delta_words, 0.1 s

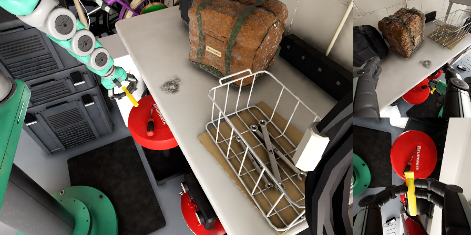R -225 642 682, 24 94 26, 81 -34 48, 10, tips 0 -16 130, 12 11 131, -12 12 130. L -209 315 789, 82 57 -8, -19 13 -97, 126, tips 0 75 145, 12 -74 147, -12 -74 147. Camera 1385, -4 76 65, 100 5 0

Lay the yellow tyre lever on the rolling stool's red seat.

R left 15 down 55 away 29 tipnear 1 cw 1 tipleft 1 close 10t500503498i500497499m500497498 L right 0 tipaway 0
